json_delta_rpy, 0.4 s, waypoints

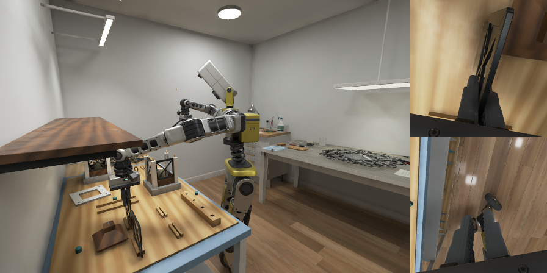R 329 -349 291, 0 0 -100, -56 -83 0, 14. L 546 411 93, 0 0 -100, 87 50 0, 4. Base. Camera 262 1139 486, -6 -98 -17, -100 6 -1

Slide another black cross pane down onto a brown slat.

{"right": {"position": {"x": -0.2, "y": -0.2, "z": -0.1}}, "left": {"position": {"x": -68.9, "y": -110.5, "z": 34.0}, "rotation": {"roll": -7.0, "pitch": 11.9, "yaw": -1.3}, "grip": 0.00}}
